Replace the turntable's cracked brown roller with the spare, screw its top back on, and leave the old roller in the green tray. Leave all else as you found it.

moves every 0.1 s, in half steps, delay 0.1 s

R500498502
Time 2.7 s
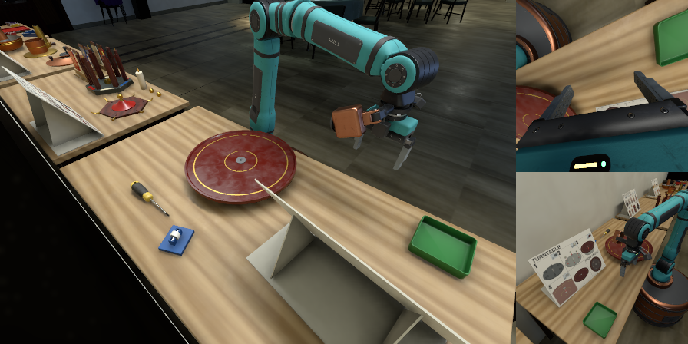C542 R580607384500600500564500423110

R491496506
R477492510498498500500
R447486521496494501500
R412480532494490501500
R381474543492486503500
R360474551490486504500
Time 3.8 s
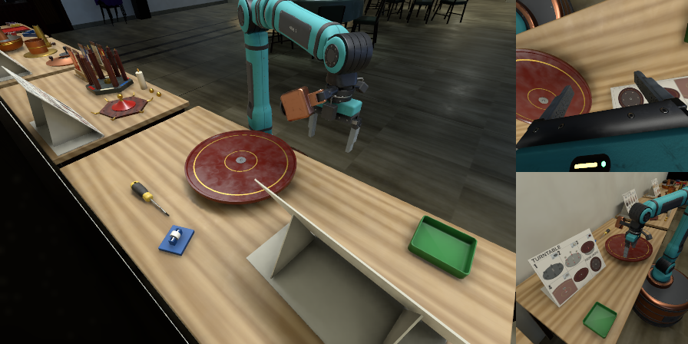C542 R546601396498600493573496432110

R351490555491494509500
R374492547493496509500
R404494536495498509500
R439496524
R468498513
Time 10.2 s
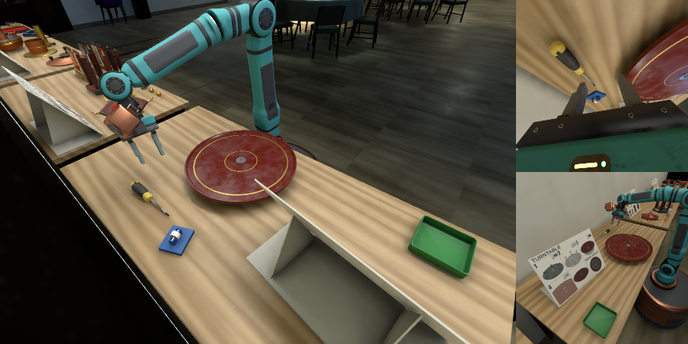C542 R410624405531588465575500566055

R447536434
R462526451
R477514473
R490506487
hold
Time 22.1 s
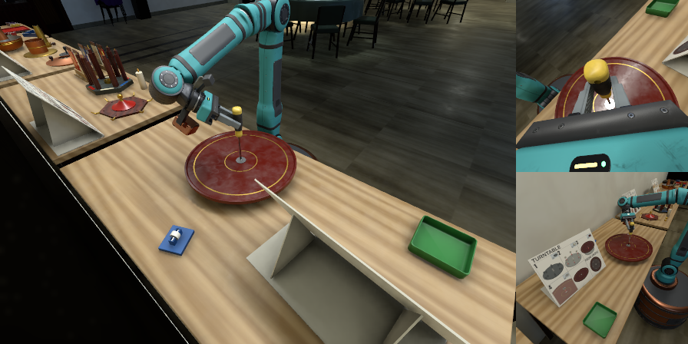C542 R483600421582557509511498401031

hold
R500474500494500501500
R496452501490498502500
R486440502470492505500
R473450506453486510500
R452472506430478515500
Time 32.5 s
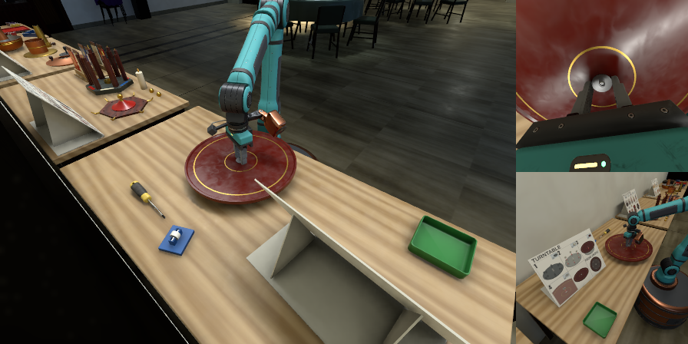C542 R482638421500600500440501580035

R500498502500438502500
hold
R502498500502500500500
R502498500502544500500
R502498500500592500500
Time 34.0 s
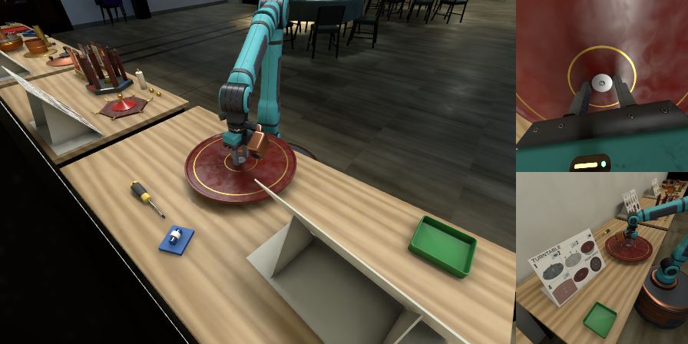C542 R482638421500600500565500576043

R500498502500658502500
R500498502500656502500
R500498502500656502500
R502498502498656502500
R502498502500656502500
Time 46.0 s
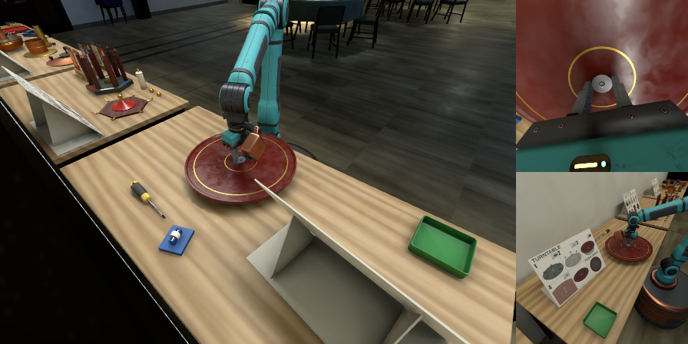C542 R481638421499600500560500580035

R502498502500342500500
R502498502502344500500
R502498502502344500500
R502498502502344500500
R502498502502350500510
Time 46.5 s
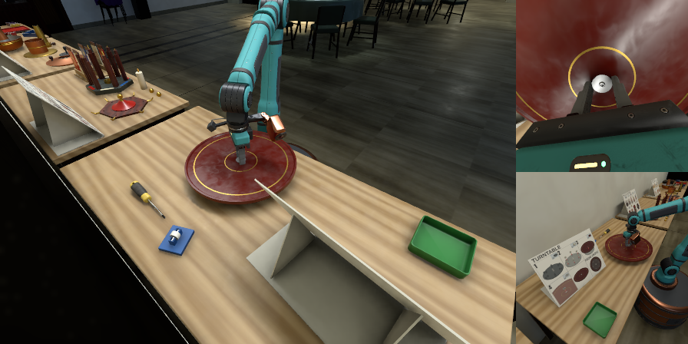C542 R481638421500600500460500592035

R502498502502390500508
R500498502502434500500
hold
R500498502500500500500
R500498502500544500500
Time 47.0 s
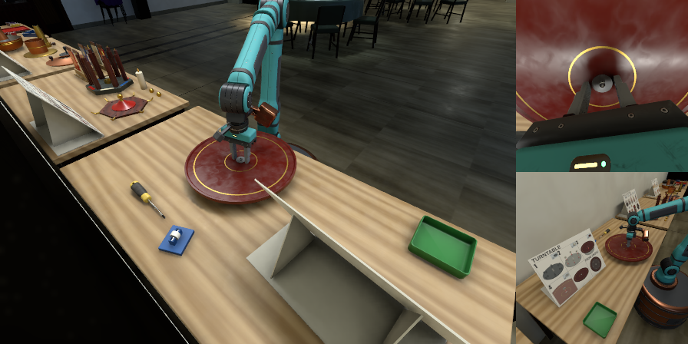C542 R482638421500600500411500545043

R500498502500592500500
R500498502500630500500
R500498502500648500500
R502498502500654500500
R502498502498656500500
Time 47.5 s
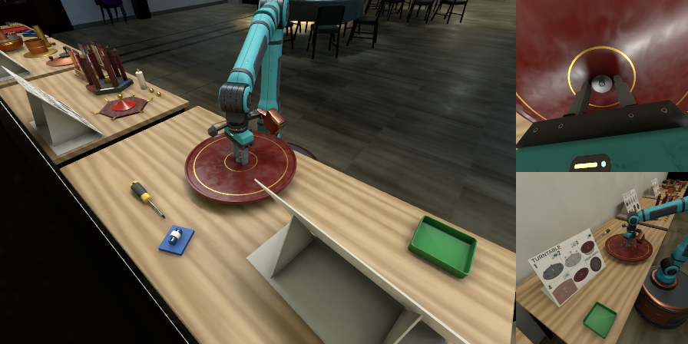C542 R481638421500600501448500585043

R502498502498658500500
R500498502498658500500
R500498502500658500500
R500498502500656500500
R500498502500656500500
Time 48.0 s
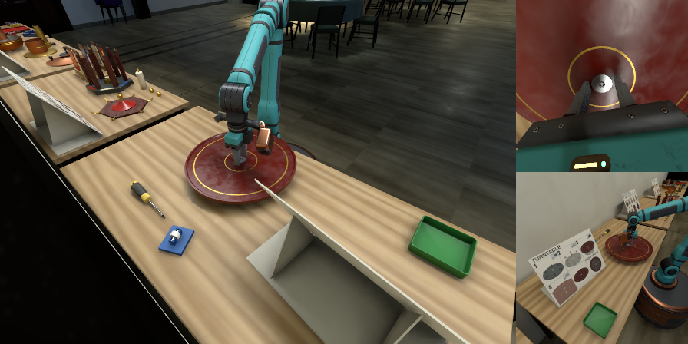C542 R482638421500600500548500588043

R502498502500656502500
R502498502500656502500
R502498500500656502500
R500498500498658502500
R500498502498658502500
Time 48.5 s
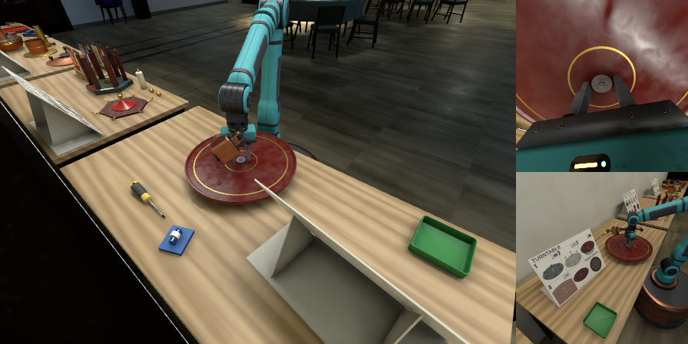C542 R482638421501600501600499503043

R500498502500658502500
R500498502500656500500
R500498502500656500500
R500498502500656500500
R502498502500656500500
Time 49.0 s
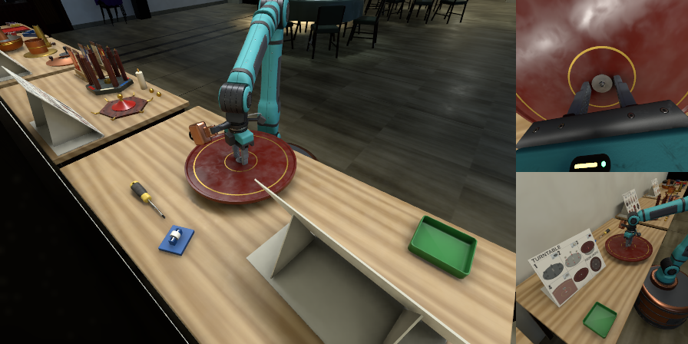C542 R481638421500600500552500415043

R502498502502656500500
R502498502502656500500
R500498502502658500500
R500498500502658500500
R500498500500658500500
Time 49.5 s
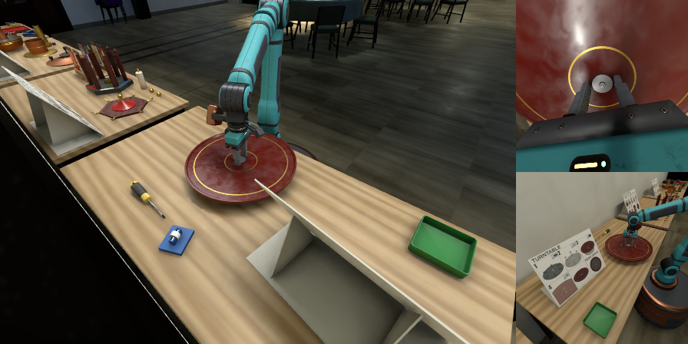C542 R482638421500600500453500412043

R500498500500656500500
R500498502500648500500
R502498502500610500500
hold
R502498502500528498500
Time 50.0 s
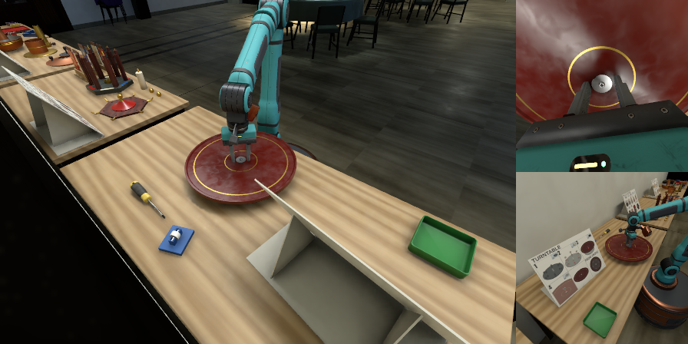C542 R482638421499600500400499492043

R500498502500508498487
hold
hold
hold
R500498502500500500494
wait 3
R500498502500454500500
R500498502500406500500
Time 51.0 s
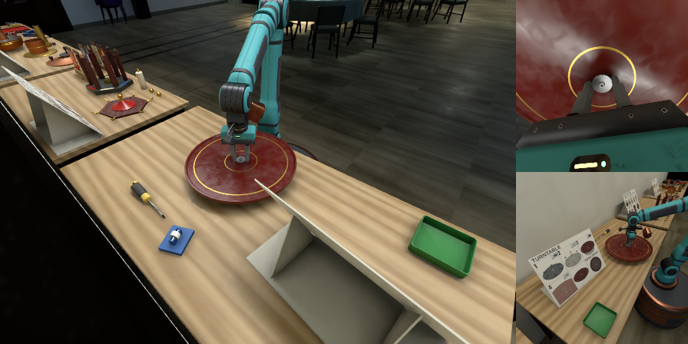C542 R482638421500600500400500504035

R500498502500366500500
R500498502500350500500
R500498502500346500500
R500498502500344502500
R500498502500344502500
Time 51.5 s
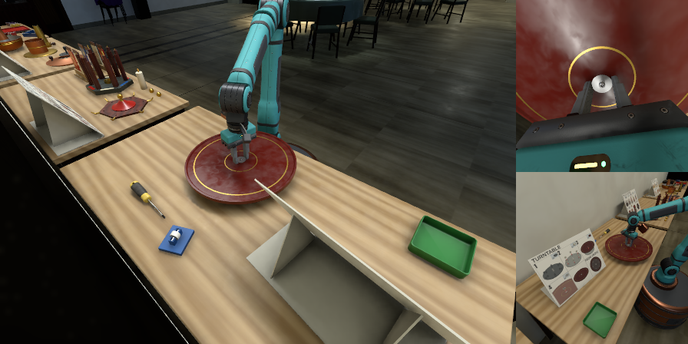C542 R482638421500600500425500433035

R500498502500344502500
R500498502500344500500
R500498502500342500500
R500498502498342500500
R500498502498342500500
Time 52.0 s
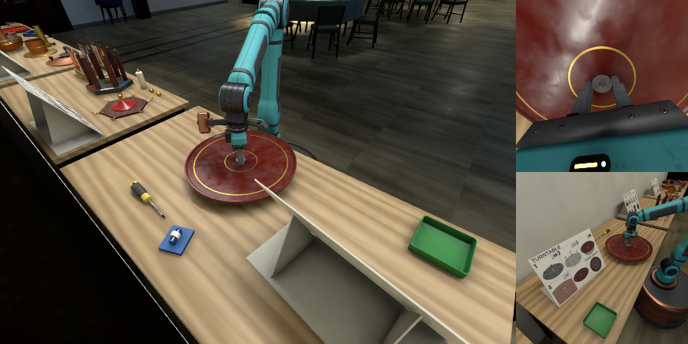C542 R482638421500600501520500402035

R500498502498344500500
R500498502498344500500
R500498500498344500500
R500498500498344500500
R500498500500342500500
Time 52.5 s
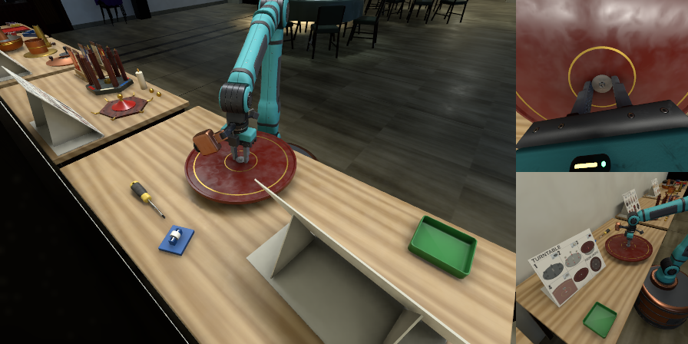C542 R482638421500600500595500468035

R500498500500342498500
R500498500500342498500
R500498502500344498500
R502498502500344498500
R502498502500344498500
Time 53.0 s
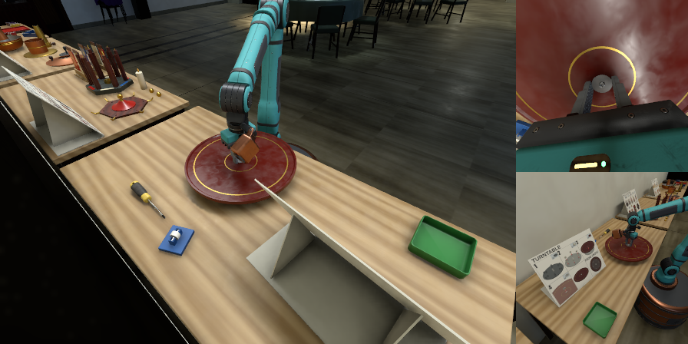C542 R482638421500600500575500566035

R502498502500342500500
R502498502500342500500
R502498502500342500500
R502498502502344500500
R500498502502344500500
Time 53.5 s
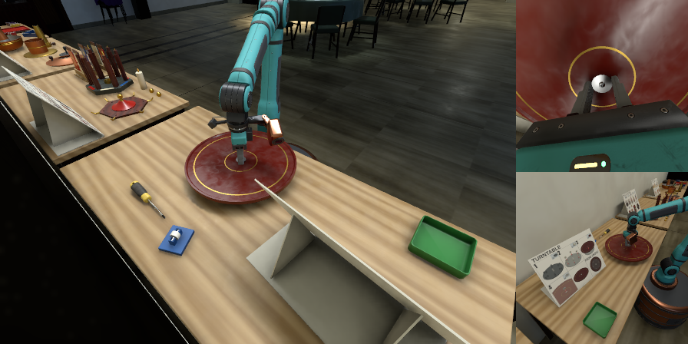C542 R481638421500600500480500598035

R500498502502352500510
R500498502502390500508
R500498502502434500500
hold
R502498502500498500500
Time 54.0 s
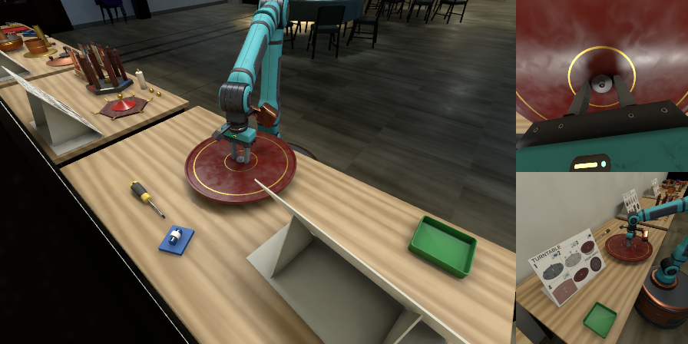C542 R481638421500600500412500548043

R502498502500544500500
R502498502500592500500
R500498502500630500500
R500498500500650500500
R500498502500656500500
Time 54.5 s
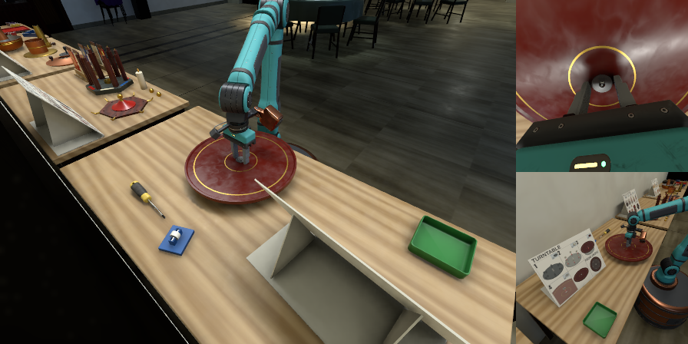C542 R482638421500600500432500573043

R500498502498656500500
R500498502498656500500
R500498502498656500500
R502498502500658500500
R502498502500658500500
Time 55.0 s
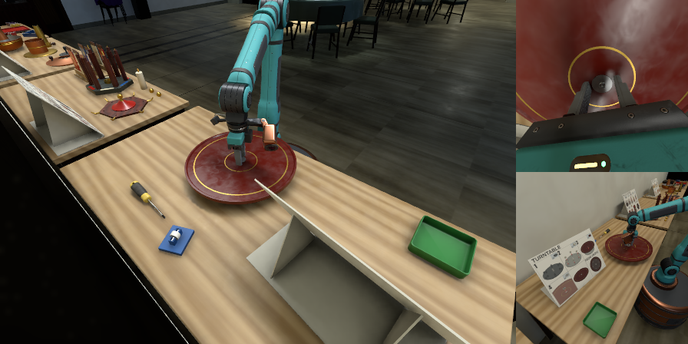C542 R481638421500600500528500596043

R502498502500658500500
R500498502498656502500
R500498502498656502500
R500498502500656502500
R500498502500656500500
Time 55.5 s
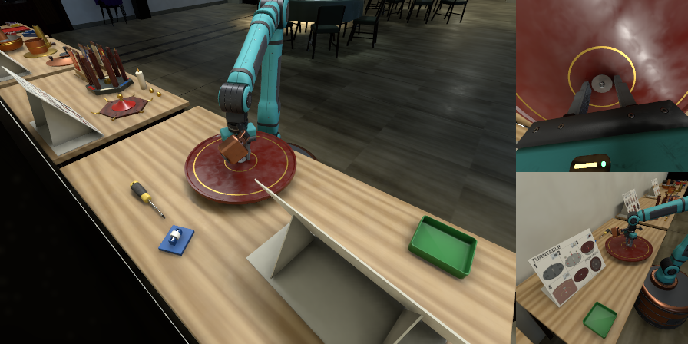C542 R482638421500600500597500523043

R500498500500656500500
R502498502500656502500
R502498502500658502500
R502498502500658502500
R500498502500658500500
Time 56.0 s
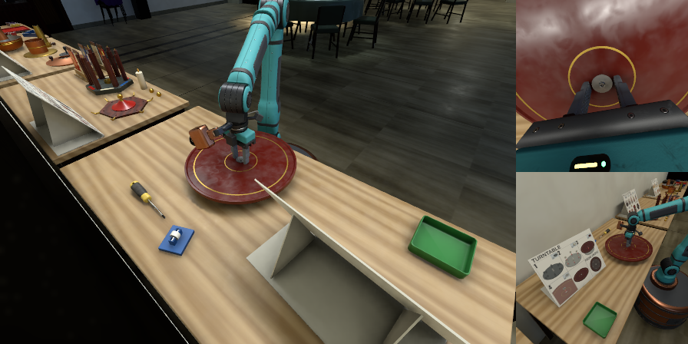C542 R482638421500600500569500428043

R500498500500656500500
R500498502500656500500
R500498502502656500500
R502498502502656500500
R502498502502656500500
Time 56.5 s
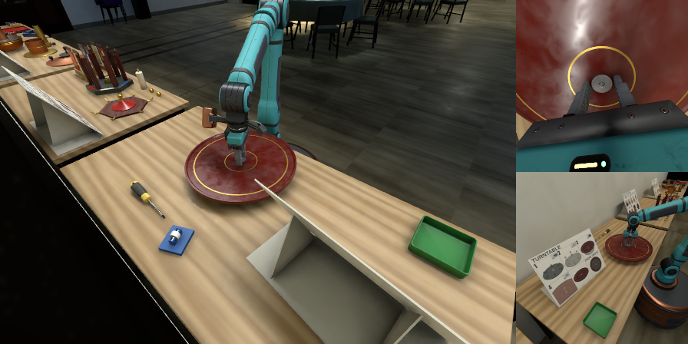C542 R482638421500600499472499404043

R502498500500650500500
R500498502500610500500
R500498502500566500500
R500498502
R500498502500508498487
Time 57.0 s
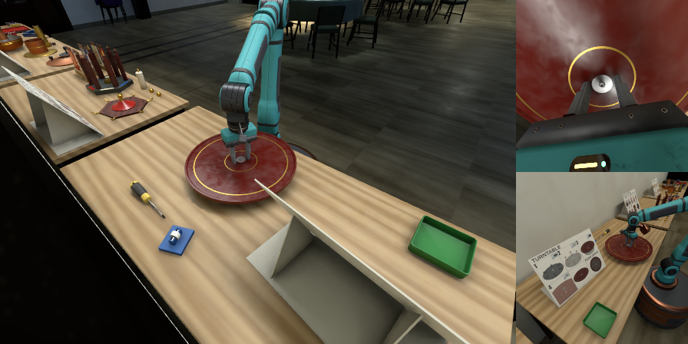C542 R482638421499600500408500460043

hold
hold
R500498502500500500500
hold
R500498502500500500495
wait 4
R500498502500454500500
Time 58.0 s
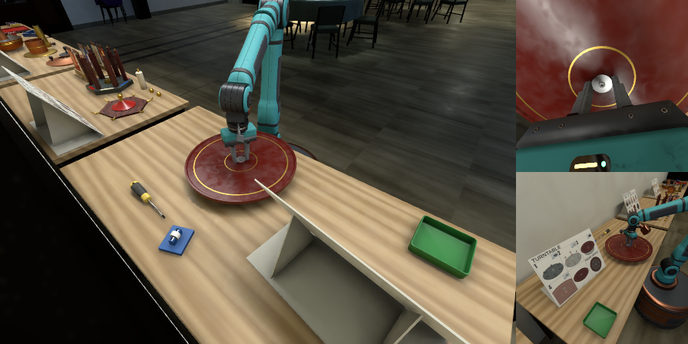C542 R482638421500600500407500463035

R500498502500408500500
R500498502500368500500
R500498502500352502500
R500498502500348502500
R500498502500346502500
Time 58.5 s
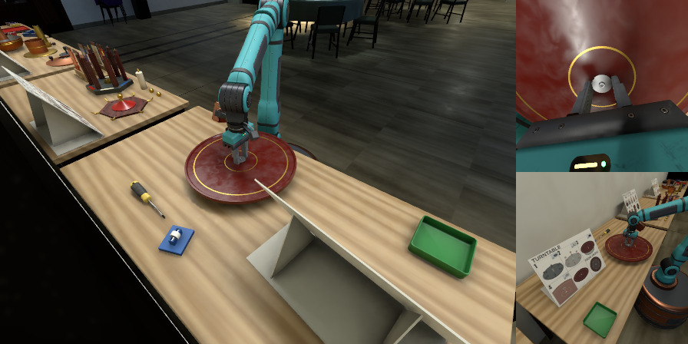C542 R482638421500600500449500414035

R500498502500346500500
R500498502500344500500
R500498502498344500500
R500498502498344500500
R500498502498346500500
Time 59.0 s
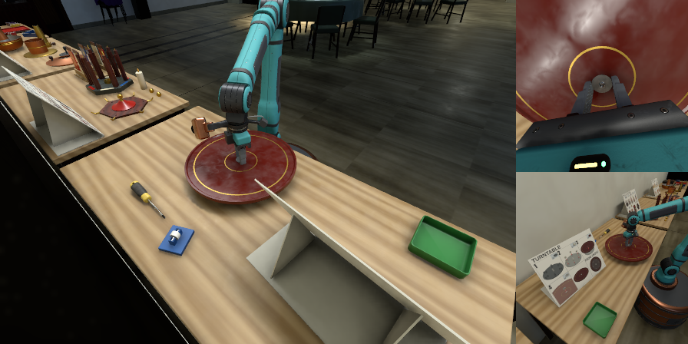C542 R482638421500600500548500412035

R500498502498346500500
R500498502498346500500
R500498502500344500500
R500498502500344500500
R500498502500344500500
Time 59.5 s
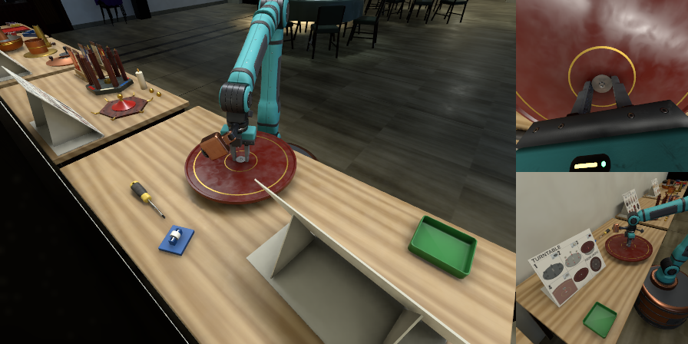C542 R482638421500600500600500496035

R500498502500346498500
R500498502500346498500
R500498502500346498500
R500498502500344500500
R500498502500344500500
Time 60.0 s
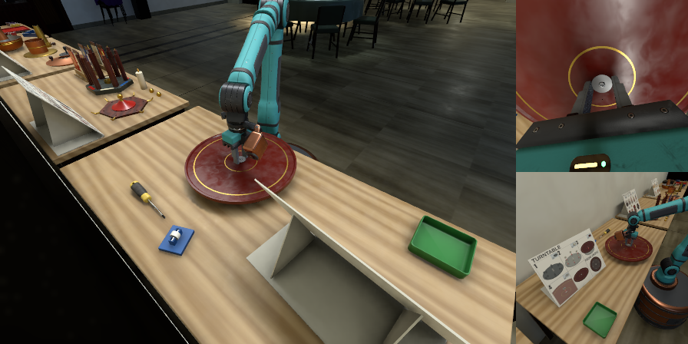C542 R482638421500600500555500584035

R500498502500344500500
R500498502500346500500
R500498502502346500500
R500498502500346500500
R500498502500352500500
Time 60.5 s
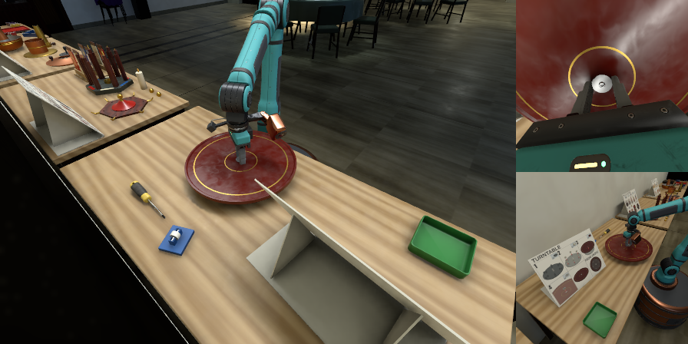C542 R482638421500600500456500590035

R500496502500390500500
hold
R502494500502472502500
hold
hold
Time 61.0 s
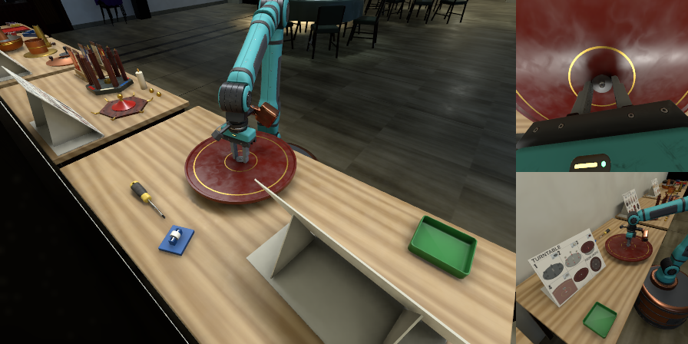C542 R482637421500600500414500551035

R500498502500500500500
hold
R500498502
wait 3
R500500502
R500502502
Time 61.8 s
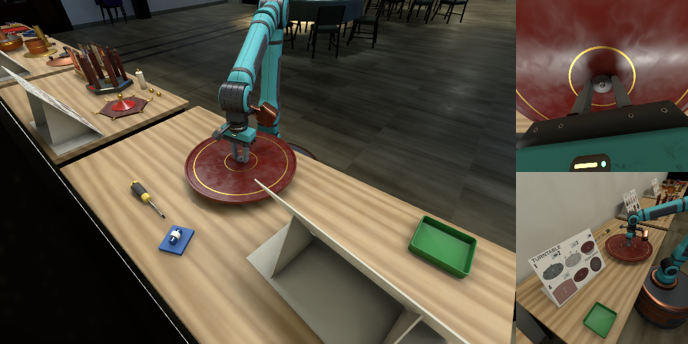C542 R482637421500600500414500551035

hold
hold
hold
R502500502498500500510
R502500502500500500508
hold
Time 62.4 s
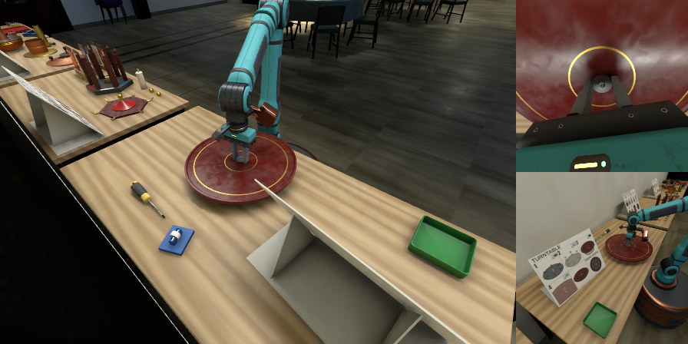C542 R481638421500600500414500551041

R500498502500500500500
R500494500
R500482502
R500468502
R500458502
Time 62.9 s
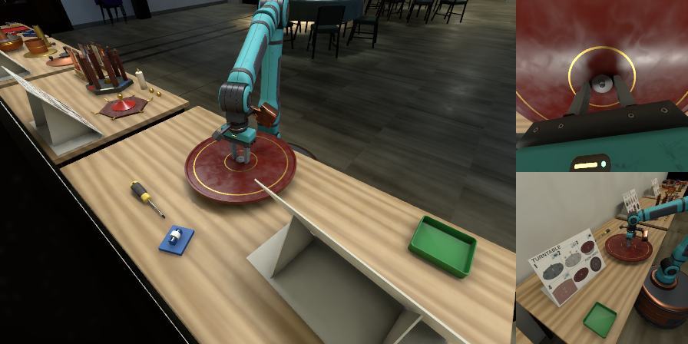C542 R482637421500600500414500551043

R500454502
R502464502
hold
hold
hold
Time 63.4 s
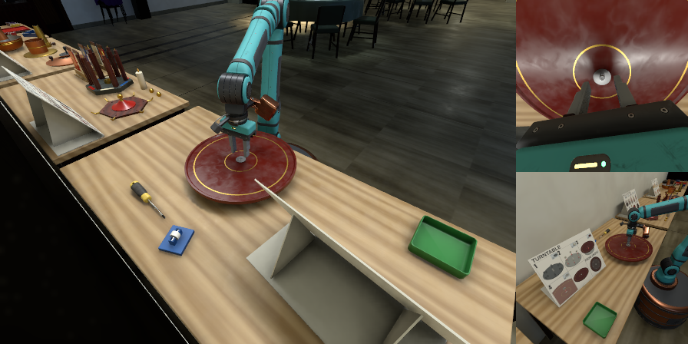C542 R482630421500600500414500551043

hold
hold
B499504500
B498510500
B496519500
B494526500
